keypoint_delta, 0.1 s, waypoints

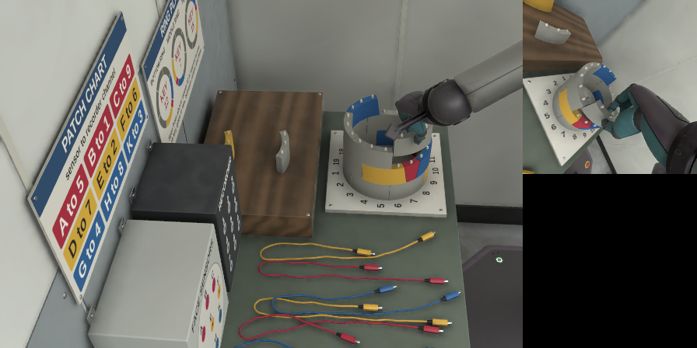R 246 944 1025, 17 97 17, -40 -9 91, 3, tips 16 34 124, 16 59 125, 7 45 63, -10 43 56, -22 42 51. Base. Camera 1064, -5 71 70, 100 7 0

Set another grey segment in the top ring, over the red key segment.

R500534497494500508497500499t501511497i502489497m500499500r500500500l500500500 B500500500
